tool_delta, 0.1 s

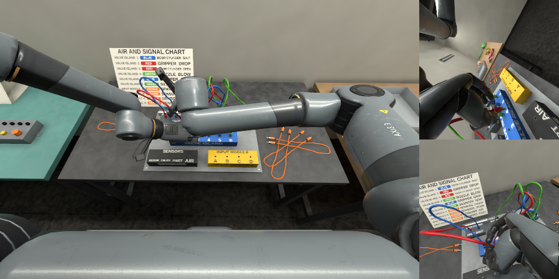R -126 436 395, -65 76 6, 48 35 80, 0, tips 18 35 108, 24 52 109, 6 45 63, -14 43 56. L -78 525 341, 22 88 42, -97 22 7, 27, tips 17 -25 123, 25 -68 125, 6 -69 124, -15 -69 121. Base. Head 0 57. Camera 714, 0 84 54, 100 0 0

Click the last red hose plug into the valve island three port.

R500499500500500500500t501507496i499494496m500500500r500499501 L496498511500500500501t500500500i500500500m500500500r499499500 B500500500
